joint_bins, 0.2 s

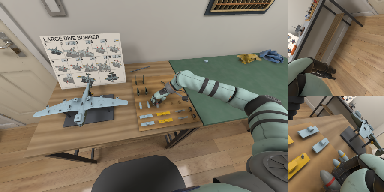R joints 49 62 -50 104 120 -66 -35, 444 -157 846, 1 9 -100, 0 100 9, 8, tips 13 29 104, 20 51 105, 5 48 106. L joints -67 67 50 138 80 -109 129, 147 556 903, -21 -1 -98, -15 -99 5, 81, tips 13 10 103, 18 -89 104, 3 -90 105. Torso joints 224. Base. Camera 147 -14 1339, 59 -13 -80, -18 -98 3

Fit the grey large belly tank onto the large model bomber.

128 128 128 128 128 128 128 16 128 127 128 128 126 128 128 130 128 128 128 128 128 128 128 128 255 128 128 128 128 128 128 128 128 128 128 128 128 128
